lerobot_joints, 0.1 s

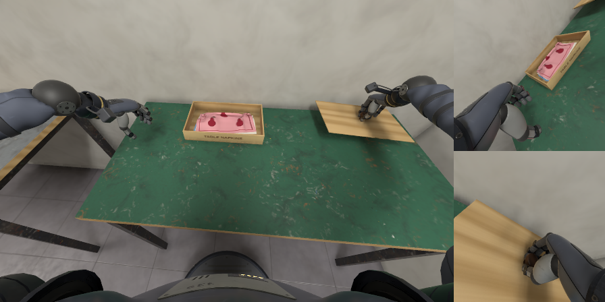R joints 81 56 -89 48 82 -46 14, 673 -573 88, 0 0 -100, 95 -32 0, 10, tips 15 36 123, 21 63 125, 3 60 125, -13 56 122, -28 58 109. L joints 105 74 -108 114 79 -44 19, 532 290 162, 8 -4 -100, -90 43 -9, 54, tips 15 -12 125, 21 -81 125, 4 -82 125, -13 -82 121, -28 -84 109. Torso joints 672. Base. Head 0 52. Camera 126 -1 557, 61 0 -79, 0 -100 0
{"right_j1.pos": 81.5, "right_j2.pos": 56.3, "right_j3.pos": -88.6, "right_j4.pos": 47.9, "right_j5.pos": 82.0, "right_j6.pos": -46.3, "right_j7.pos": 13.8, "right_grip.pos": 11, "right_thumb_x.pos": 15.5, "right_thumb_y.pos": 36.0, "right_thumb_z.pos": 123.2, "right_index_x.pos": 20.7, "right_index_y.pos": 62.7, "right_index_z.pos": 125.2, "right_middle_x.pos": 3.4, "right_middle_y.pos": 59.8, "right_middle_z.pos": 125.3, "right_ring_x.pos": -12.6, "right_ring_y.pos": 55.6, "right_ring_z.pos": 122.0, "right_little_x.pos": -27.9, "right_little_y.pos": 57.7, "right_little_z.pos": 109.4, "left_j1.pos": 104.6, "left_j2.pos": 74.0, "left_j3.pos": -107.9, "left_j4.pos": 114.0, "left_j5.pos": 79.3, "left_j6.pos": -44.4, "left_j7.pos": 19.3, "left_grip.pos": 57, "left_thumb_x.pos": 15.1, "left_thumb_y.pos": -12.0, "left_thumb_z.pos": 124.6, "left_index_x.pos": 21.1, "left_index_y.pos": -81.2, "left_index_z.pos": 125.1, "left_middle_x.pos": 3.9, "left_middle_y.pos": -81.5, "left_middle_z.pos": 125.3, "left_ring_x.pos": -12.8, "left_ring_y.pos": -82.2, "left_ring_z.pos": 121.5, "left_little_x.pos": -27.8, "left_little_y.pos": -83.9, "left_little_z.pos": 109.1, "t1.pos": 672.5, "forward.pos": 0.0, "left.pos": 0.0, "turn_left.pos": 0.0, "pan.pos": 0.1, "tilt.pos": 52.0}

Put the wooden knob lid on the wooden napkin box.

{"right_j1.pos": 83.3, "right_j2.pos": 57.4, "right_j3.pos": -89.4, "right_j4.pos": 54.1, "right_j5.pos": 77.7, "right_j6.pos": -48.3, "right_j7.pos": 20.5, "right_grip.pos": 0, "right_thumb_x.pos": 16.4, "right_thumb_y.pos": 52.1, "right_thumb_z.pos": 117.9, "right_index_x.pos": 20.1, "right_index_y.pos": 51.9, "right_index_z.pos": 122.2, "right_middle_x.pos": 3.8, "right_middle_y.pos": 53.5, "right_middle_z.pos": 123.1, "right_ring_x.pos": -12.6, "right_ring_y.pos": 55.6, "right_ring_z.pos": 122.0, "right_little_x.pos": -27.8, "right_little_y.pos": 57.7, "right_little_z.pos": 109.4, "left_j1.pos": 104.6, "left_j2.pos": 74.1, "left_j3.pos": -107.9, "left_j4.pos": 114.1, "left_j5.pos": 79.3, "left_j6.pos": -44.4, "left_j7.pos": 19.2, "left_grip.pos": 57, "left_thumb_x.pos": 15.1, "left_thumb_y.pos": -11.9, "left_thumb_z.pos": 124.6, "left_index_x.pos": 21.0, "left_index_y.pos": -81.4, "left_index_z.pos": 125.1, "left_middle_x.pos": 3.9, "left_middle_y.pos": -81.6, "left_middle_z.pos": 125.2, "left_ring_x.pos": -12.7, "left_ring_y.pos": -82.1, "left_ring_z.pos": 121.4, "left_little_x.pos": -27.6, "left_little_y.pos": -83.5, "left_little_z.pos": 109.1, "t1.pos": 672.6, "forward.pos": 0.0, "left.pos": 0.0, "turn_left.pos": 0.0, "pan.pos": 0.1, "tilt.pos": 52.0}
